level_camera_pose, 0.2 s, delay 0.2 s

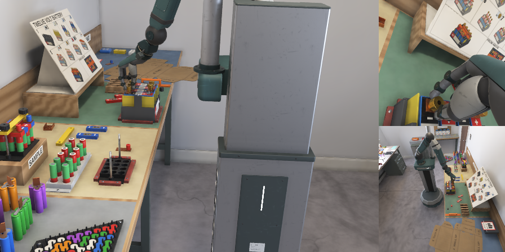R -211 479 1569, 0 100 0, -85 0 52, 0, tips 3 36 125, 25 55 125, 7 44 71. Base. Camera 1431, 1 37 93, 100 -4 0
R447620642500600500415500552000t500500500i500500500m500500500 B500500500

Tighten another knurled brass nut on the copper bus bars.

R447620642500600500415500553000t508504499i498498498
